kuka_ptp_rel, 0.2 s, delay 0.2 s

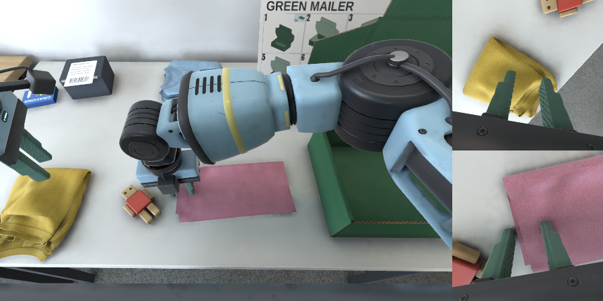R joints 119 -8 -106 83 91 -78 86, 422 102 794, 1 -8 -100, 9 -99 8, 32. L joints 116 70 -76 128 96 -99 -11, 397 312 942, 0 0 -100, -94 -35 0, 30. Torso joints 367. Base. Head 0 54. Camera 201 0 1258, 58 0 -81, 0 -100 0

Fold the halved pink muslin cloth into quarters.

R: PTP_REL {A1 0.05, A2 0.50, A3 -0.10, A4 0.64, A5 -0.36, A6 0.27, A7 0.14}
R: GRIP(15.9)
